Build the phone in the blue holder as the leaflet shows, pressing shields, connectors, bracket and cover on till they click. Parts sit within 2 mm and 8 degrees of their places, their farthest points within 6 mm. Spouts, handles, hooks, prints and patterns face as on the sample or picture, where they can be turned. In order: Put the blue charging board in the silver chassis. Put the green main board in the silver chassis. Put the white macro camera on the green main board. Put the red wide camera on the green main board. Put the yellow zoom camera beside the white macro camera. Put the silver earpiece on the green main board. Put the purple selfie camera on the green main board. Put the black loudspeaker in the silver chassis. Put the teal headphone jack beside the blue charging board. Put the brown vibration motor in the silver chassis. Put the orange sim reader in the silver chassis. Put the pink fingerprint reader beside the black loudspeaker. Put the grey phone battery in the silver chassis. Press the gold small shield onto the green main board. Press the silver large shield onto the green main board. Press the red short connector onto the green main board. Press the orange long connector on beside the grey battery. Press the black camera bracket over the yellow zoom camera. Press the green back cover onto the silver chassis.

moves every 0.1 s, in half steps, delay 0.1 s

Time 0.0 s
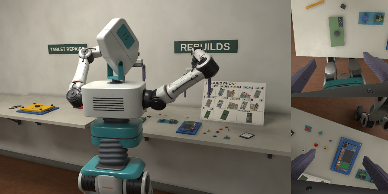C514 R577597618500600500403500522128e574543544 L479584662500600500597500477128e406531652

hold
R500494500 L500494500
R500480500e500482500 L500480500e500482500
R500464500e500464500 L500464500e500464500
R500454500e500456500 L500454500e500456500
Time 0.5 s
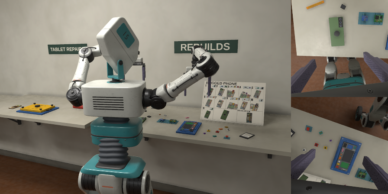C514 R577595618500600500403500522128e574541544 L479582662500600500597500477128e406530652

R500454500e500456500 L500454500e501458498
R500462500e500460500 L500462500e500460500
R500476500e503470499 L500476500e499468502
L500492500
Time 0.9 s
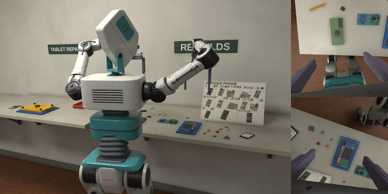C514 R577585618500600500403500522128e574532544 L479573662500600500597500477128e406520652

hold
hold
hold
hold
hold
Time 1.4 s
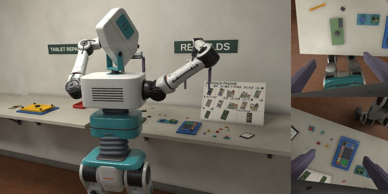C514 R577584618500600500403500522128e574530544 L479572662500600500597500478128e406519652

R499502502502500501500
R497504507504498502500
R493508512505498504500e501502498
R491510516508496506500e500502496
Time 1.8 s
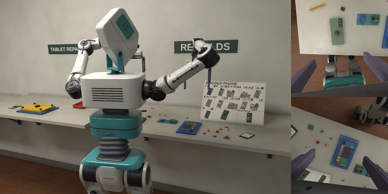C514 R576585619499600502402499521128e575531544 L479572662500600500597500477128e406519652

R489512521512496507500e501506492
R484512526514494508500e505510493
R482514531516494509500e506514492
R480514537519494511500e507516490
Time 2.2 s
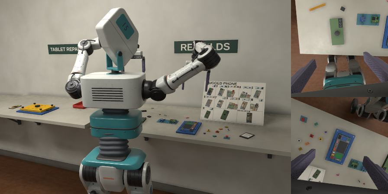C514 R573588624493599511402491517128e575532543 L479572662500600500597500477128e406519652

R477514542523492512500e507518490 L500500500
R475514548528492512500e507520488
R475512552528492512500e509522489
R475508557530492511500e510524491
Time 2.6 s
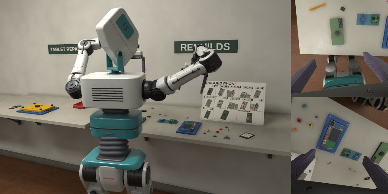C514 R568591634483595528402480509128e577536541 L479572662500600500597500477128e406519652

R476508561535490511500e512528492
R478504567538490508500e513530495
R482502571540490502500e516534498
R487500575543488497500e517536505
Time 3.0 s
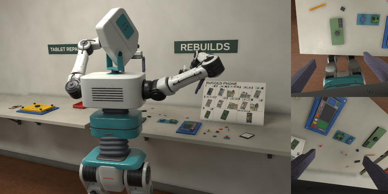C514 R563592646475585547404473497128e580541540 L479572662500600500597500477128e406519652

R492498579545486491500e520540509
R498496584548484484500e522544514
R499492589553480473500e525550522
R496488590557478464500
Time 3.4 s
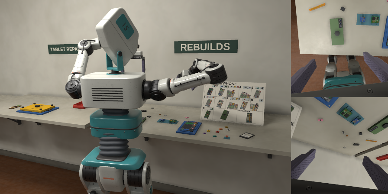C514 R562592666474564572404487476128e584550542 L479572662500600500597500478128e406519652

R491480586558476456500
R485470574559474449500e520546528
R476460561559474445500e517546531
R468450549560476441500e513536525
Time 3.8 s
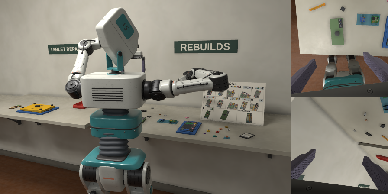C514 R559587684475536590414534462128e589561548 L479572662500600500597500477128e406519652

R463444534562476437500e509528519
R459438519562478433500e507526518
R456432507561480429500
R453432493562480422500
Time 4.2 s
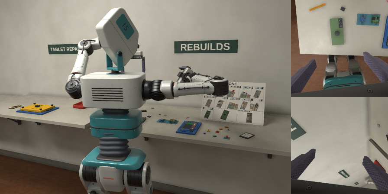C514 R551576690470510595444579474128e592569554 L479572662500600500597500478128e406519652

R452436479564482419500
R449442467564484417500
R448452460563484414500
R445464452564484412500e500498489
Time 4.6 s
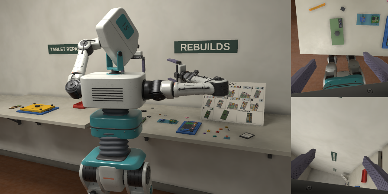C514 R539561685453486587511597521128e592570554 L479572662500600500597500477128e406519652

R443480445562484411500e497498486
R442492438562482411500e496496485
R444510434560478413500e496494483
R451528433557476414500e496496485
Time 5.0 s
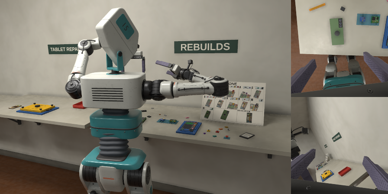C514 R526557672432487572558550564128e591569551 L479572662500600500597500478128e406519652

R460544431554472415500e495496481
R471558431550470415500e496500485
R484570436545468417500e497502486
R499580441539466419500e500508496
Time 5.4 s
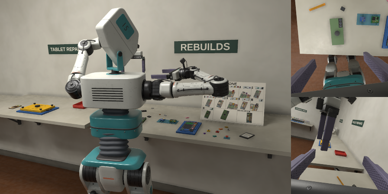C514 R518567657417511555553480583128e590568547 L479572662500600500597500477128e406519652

R519588447535464419500e502514501
R534590456532462422500e506516511
R542584468524462430500e510516526
R546572479516462437500e514512539
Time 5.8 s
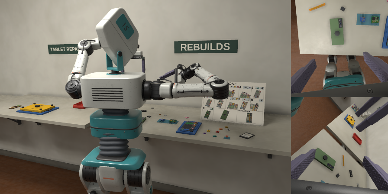C514 R523586646422547540504440580128e590570546 L479572662500600500597500477128e406519652

R545562487509464445500e513508549
R544550495504466451500
R542538499502468455500
R543528501500470459500e508490556 Le502500501
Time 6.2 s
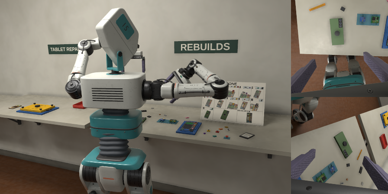C514 R532598644435571527464440572128e592572556 L479572662500600500597500478128e406519652

R545522502498472460500e504482552
R553516503497474457500e504478552
R553508503495478461500e501478544
R549502504495482465500e498474540
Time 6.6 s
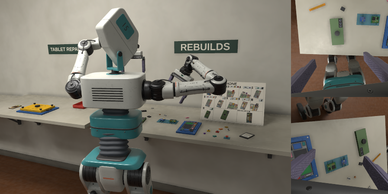C514 R543603644458590513431460560128e594569568 L479572662500600500597500477128e406519652

R549496504496484468500e496472535
R547492503496486470500e496476529
R543490501495490472500e496478524
R539488501495492476500e494476524
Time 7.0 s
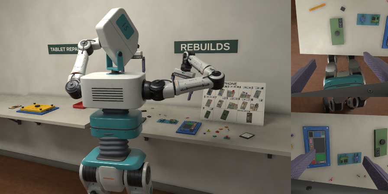C514 R553602645477597506418478552128e593564575 L479572662500600500597500477128e406519652

R535486500496492479500e495478517
R529486499495494481500e495478511
R524488500496496485500
R518488499498498490500
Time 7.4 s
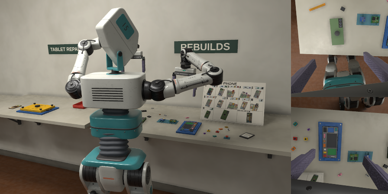C514 R561599645495600501412495548128e592559579 L479572662500600500597500478128e406519652

R513492499499498493500
hold
R502498501499500497500
hold
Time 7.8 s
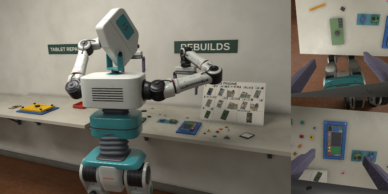C514 R564598645499600500411500547128e592558580 L479572662500600500597500477128e406519652

hold
hold
R496508505 L493504501
R489518510502500501473 L481510505
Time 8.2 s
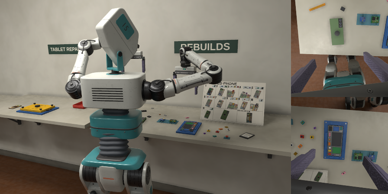C514 R564598645500600500412500547128e591557581 L479572662500600500597500477128e406519652

R474538526500498500500 L454522511
R457558544500496500460 L425534518
R441574561500496500460 L396544523e397520512
R431582573500496500460 L377548523e379526502
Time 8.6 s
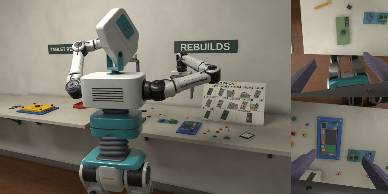C514 R557608652500600500411500545112e591558586 L467578665500600500597500477128e396521654

R428584576502496501460 L370548518e374536493
R427584577502496501466 L367548514e376546485
R427588577502496501500 L365548509e379554474
R428592576502496501500 L365548505e383562463
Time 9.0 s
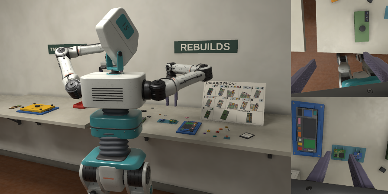C514 R541626669500600499409500542048e584558605 L438588669501600500597499477128e368529653

R436594566502496501500 L366548498e388570452
R451590553502496501500 L367548495e395576441
R470566533 L367548490
R486536518 L367548486
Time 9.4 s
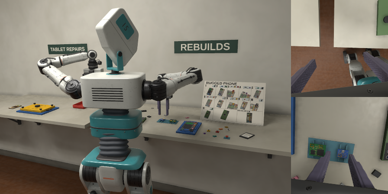C514 R528646682500600499408500539048e574565622 L409599668501600500597499477128e342545642

R497514507 L367548480
R499502502 L371548477
L388544476
L411538479
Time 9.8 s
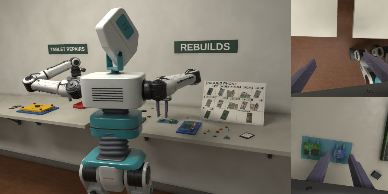C514 R527649683500600500408500540048e572568624 L381610663501600500597499477128e325568623

L442524488
L470512494
L487504499
hold
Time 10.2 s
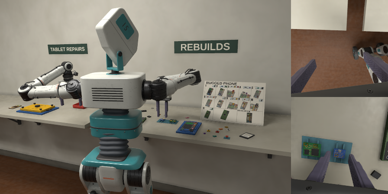C514 R527649683500600500408500540048e572568624 L370615661501600500597499477128e322579612

hold
hold
R501512498500498500500 L500500500
R501524498
R501524498500498500500
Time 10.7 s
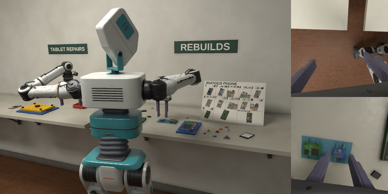C514 R527650683500600500408500539048e572568624 L370615661500600500597500478128e322579612

R498518499
R498512499500498500500
R500508500
hold
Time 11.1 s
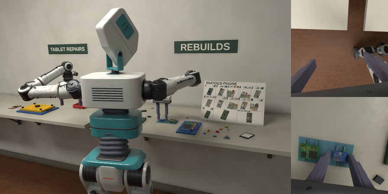C514 R527654683500600500407500538048e572570625 L370615661500600500597500478128e322579612

hold
R500500500500500500481
hold
hold
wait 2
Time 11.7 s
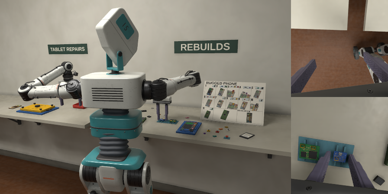C514 R527655683500600500407500538047e572570625 L370615661500600500597500478128e322579612

hold
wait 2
R500494500
R500486500
R501470498e502480496
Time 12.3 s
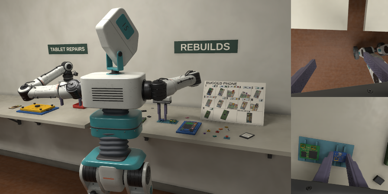C514 R527654683500600500407500538033e572570625 L370615661500600500597500478128e322579612

R502460494e502472494
R510458482e515478480
R521464468
R538478442
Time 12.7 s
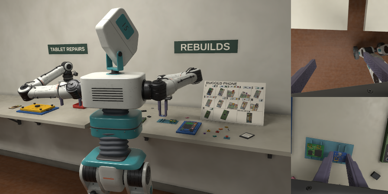C514 R528647681500600500407500538033e574566622 L370615661500600500597500478128e322579612

R552490420
R562498407
R564500402
R565500400498502499500
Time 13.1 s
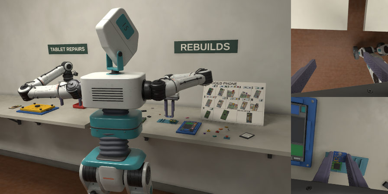C514 R539643665499600501407499538033e585565606 L370615661500600500597500478128e322579612

R565502400
R565506400
R562512403
R554520416
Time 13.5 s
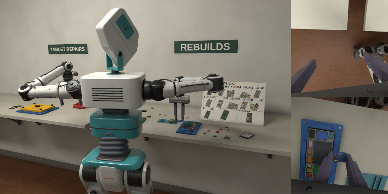C514 R555644640499600501408499538033e593570579 L370615661500600500597500478128e322579612

R543526431
R527520457
R515512480
hold
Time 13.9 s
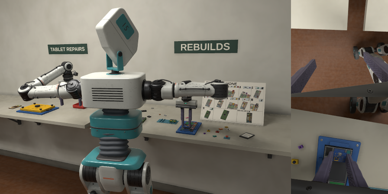C514 R563648628500600500408499538033e593574559 L370615661500600500597500478128e322579612

hold
R500500500
hold
R500502500
R500508500
R498514499500502500500
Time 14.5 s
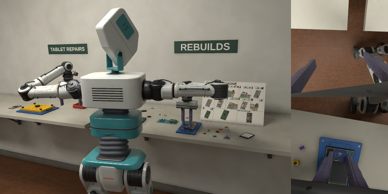C514 R563649627500600500408500538033e593575559 L370615661500600500597500478128e322579612

R497516501
R497514501
R498510499
R500508500
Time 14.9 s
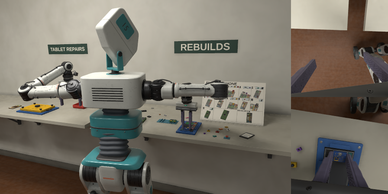C514 R562652627500600500408500539033e593575559 L370615661500600500597500478128e322579612

hold
R500506500500502500500
hold
hold
R500502500
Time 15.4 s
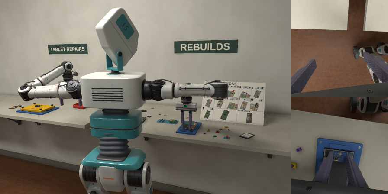C514 R562652627500600500408500540033e593575559 L370615661500600500597500478128e322579612

R500500500500500500510
R500500500500500500505
hold
hold
hold
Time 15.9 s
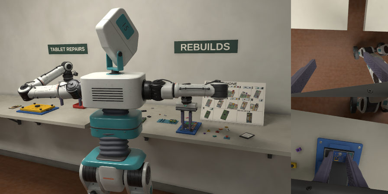C514 R562652627500600500408500540041e593575559 L370615661500600500597500478128e322579612

hold
R500498500
R500494500
R500488500
R500476500
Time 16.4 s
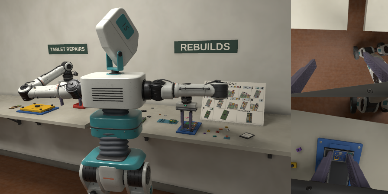C514 R562652627500600500408500540038e593575559 L370615661500600500597500478128e322579612

R498464504
R494464519
R488472538500502500509
R482484566500504500500e503476578
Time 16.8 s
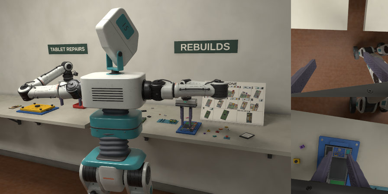C514 R562645629500600500408500540038e593574561 L370615661500600500597500478128e322579612

R476494590500504500517e500468605 Le499504502
R471500607500504500500
R469502613500504500516
R467504612502504501500
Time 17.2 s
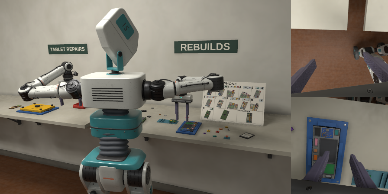C514 R558643644500600500409500542055e593568582 L370615661500600500597500478128e322580612

R469510611502504501500
R473518597502504501500
R477524577
R486520548503502499500e478504541
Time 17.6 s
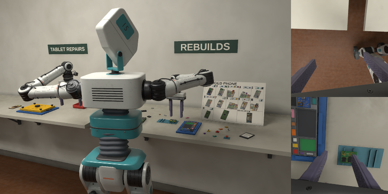C514 R550645671500600499411500545064e585566606 L370615661500600500597500478128e322580612

R494512524e490500518
R500506509e498500504
Re501500498
hold
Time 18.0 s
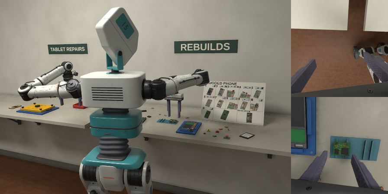C514 R548648678500600500411500546064e582567612 L370615661500600500597500478128e322579611

hold
hold
hold
R500514496500498500500
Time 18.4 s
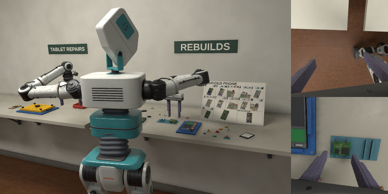C514 R548648678500600500411500546064e582567612 L370615661500600500597500478128e322579612

R501526494500496500500
R501526492500494500500
R501520492500494500500
R502512494
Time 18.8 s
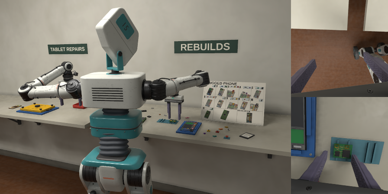C514 R548652677500600500410500544064e582569611 L370615661500600500597500478128e322579612

R503506499
R502504501
hold
hold
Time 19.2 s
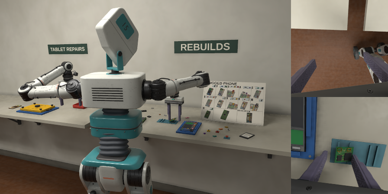C514 R549654676500600500409500542064e583569611 L370615661500600500597500478128e322579612

R500500500500500500481
hold
hold
hold
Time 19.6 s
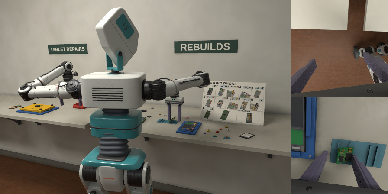C514 R548654676500600501409499542056e582569611 L370615661500600500597500478128e322579612

hold
hold
hold
R500500500
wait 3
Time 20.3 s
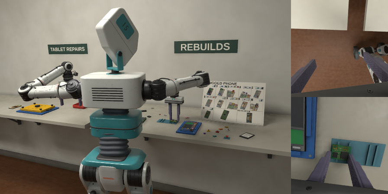C514 R548654676500600500409500542045e582569611 L370615661500600500597500478128e322579612

R500500500500500500519
hold
hold
hold
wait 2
